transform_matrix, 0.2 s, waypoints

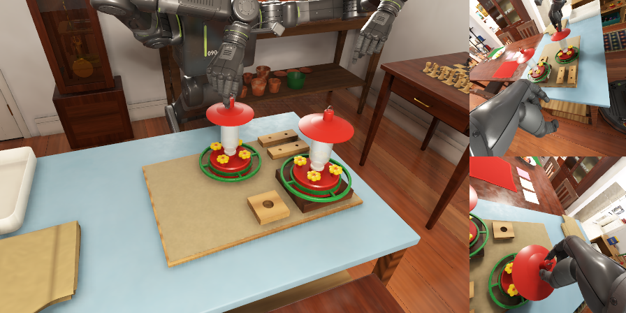R 462 -142 1021, 0 -1 -100, 66 -75 1, 6, tips 16 33 124, 16 64 125, 7 45 63, -10 43 56, -22 42 51. L 418 326 1053, -15 -9 -98, -51 86 0, 26, tips 15 -18 124, 15 -76 126, 6 -44 74, -10 -40 66, -21 -39 59. Base. Camera 1129 -451 1405, -71 35 -61, 43 90 1
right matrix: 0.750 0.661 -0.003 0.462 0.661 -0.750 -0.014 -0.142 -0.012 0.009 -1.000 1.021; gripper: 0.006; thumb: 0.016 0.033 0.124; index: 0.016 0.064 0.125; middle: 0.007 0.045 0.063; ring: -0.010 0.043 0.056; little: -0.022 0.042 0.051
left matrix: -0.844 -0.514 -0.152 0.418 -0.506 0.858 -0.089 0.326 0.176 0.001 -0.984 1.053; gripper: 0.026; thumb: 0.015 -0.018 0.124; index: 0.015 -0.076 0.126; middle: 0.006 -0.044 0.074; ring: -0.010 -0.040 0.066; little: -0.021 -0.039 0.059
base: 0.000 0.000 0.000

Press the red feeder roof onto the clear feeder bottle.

right matrix: 0.750 0.661 -0.004 0.463 0.661 -0.750 -0.014 -0.141 -0.012 0.008 -1.000 1.011; gripper: 0.000; thumb: 0.018 0.049 0.119; index: 0.018 0.048 0.120; little: -0.021 0.041 0.051
left matrix: -0.844 -0.514 -0.152 0.418 -0.507 0.858 -0.089 0.326 0.176 0.002 -0.984 1.053; gripper: 0.027; index: 0.015 -0.075 0.126
